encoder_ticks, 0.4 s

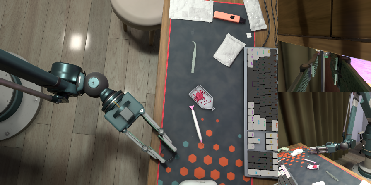R joints -45 53 164 -87 37 88, 834 558 41, 99 15 -3, -15 99 0, 36. Torso joints 19. Camera 775 505 914, -15 12 -98, 61 79 0
1531,2647,3918,1054,2468,3050,36,19

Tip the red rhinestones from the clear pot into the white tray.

1530,2648,3918,1059,2470,3047,35,19
